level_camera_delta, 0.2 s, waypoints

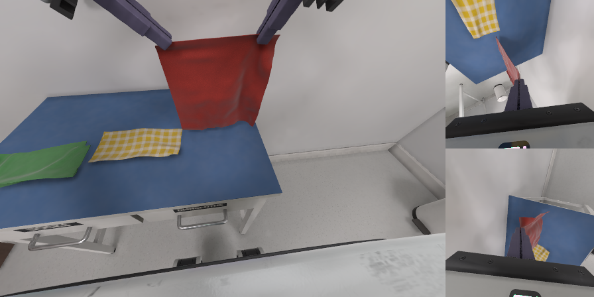R 85 98 375, -25 80 55, 10 59 -81, 2. L -117 99 354, 59 72 36, -11 -37 92, 2. Base. Head -7 52. Camera 1149, 0 78 62, 100 0 0

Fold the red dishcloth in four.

R500500500500500500502 L500500500500500500502 B500500500 E501500
